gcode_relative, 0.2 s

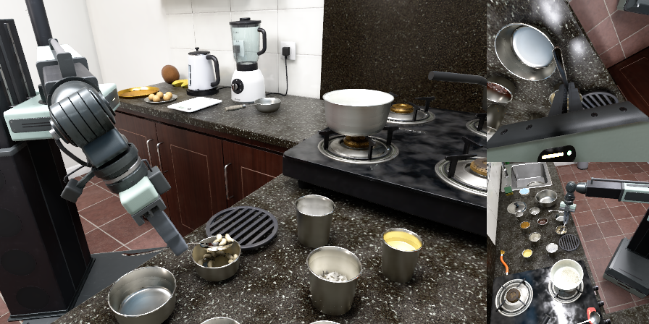R 438 -639 64, 38 5 -92, -33 94 -8, 6. Camera 527 -1128 429, 6 91 -41, 100 -9 -5

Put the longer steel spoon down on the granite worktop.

G91 G1 X-5.0 Y-4.4 Z6.6 A3.2 B-2.8 C-0.9 S0.1
